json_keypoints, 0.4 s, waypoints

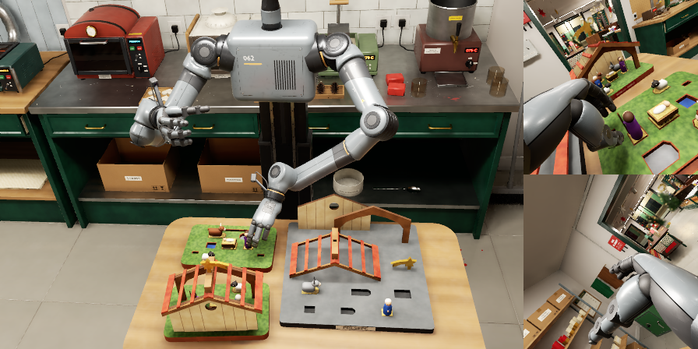R 614 -106 603, 12 98 17, 98 -15 13, 96, tips 17 -13 122, 29 106 123, 6 107 125, -18 107 121. L 487 -21 79, 16 -27 -95, -98 10 -19, 37, tips 17 -20 124, 26 -73 125, 6 -74 124, -13 -40 66. Base. Camera 1660 284 1251, -78 -18 -60, -17 98 -7
{"right": {"points": [599.2, -223.6, 582.3, 557.2, -97.8, 595.3, 671.0, -114.8, 610.0], "thumb": [16.8, -12.7, 121.9], "index": [29.1, 106.0, 123.5], "middle": [5.6, 107.0, 124.6], "ring": [-18.0, 106.8, 121.1]}, "left": {"points": [467.5, 11.2, 192.8, 458.9, -18.3, 73.3, 514.8, -23.8, 84.4], "thumb": [16.8, -19.6, 123.7], "index": [25.9, -73.3, 125.0], "middle": [5.6, -73.6, 124.4], "ring": [-13.1, -40.4, 66.3]}, "base": [0.0, 0.0, 0.000]}

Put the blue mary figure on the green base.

{"right": {"points": [599.2, -222.8, 582.4, 557.2, -96.9, 595.3, 671.0, -113.9, 610.1]}, "left": {"points": [528.8, 127.2, 248.1, 518.4, 97.0, 129.0, 574.9, 102.8, 136.3], "thumb": [16.8, -19.2, 123.7], "index": [26.0, -73.3, 124.9], "middle": [5.6, -73.2, 125.1], "ring": [-13.3, -40.6, 65.8]}}
